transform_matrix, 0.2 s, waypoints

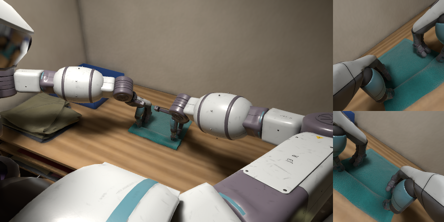R 715 -82 36, -9 4 -100, 99 6 -8, 28, tips 22 34 153, 30 82 155, 6 83 155. L 728 99 35, -8 -3 -100, -99 15 7, 29, tips 22 -33 153, 30 -82 154, 6 -82 155. Base. Camera 18 -248 683, 77 24 -58, 36 -93 9
right matrix: -0.058 0.994 -0.087 0.715 0.997 0.062 0.041 -0.082 0.047 -0.085 -0.995 0.036; gripper: 0.028; thumb: 0.022 0.034 0.153; index: 0.030 0.082 0.155; middle: 0.006 0.083 0.155
left matrix: -0.143 -0.987 -0.079 0.728 -0.989 0.146 -0.031 0.099 0.042 0.074 -0.996 0.035; gripper: 0.029; thumb: 0.022 -0.033 0.153; index: 0.030 -0.082 0.154; middle: 0.006 -0.082 0.155
base: 0.000 0.000 0.000

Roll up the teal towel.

right matrix: -0.058 0.994 -0.087 0.714 0.997 0.062 0.041 -0.082 0.047 -0.085 -0.995 0.036; gripper: 0.032; thumb: 0.022 0.032 0.153; index: 0.030 0.084 0.155; middle: 0.006 0.085 0.155
left matrix: -0.154 -0.988 -0.028 0.728 -0.987 0.155 -0.033 0.099 0.037 0.023 -0.999 0.044; gripper: 0.032; thumb: 0.022 -0.032 0.153; index: 0.030 -0.084 0.154; middle: 0.006 -0.084 0.155
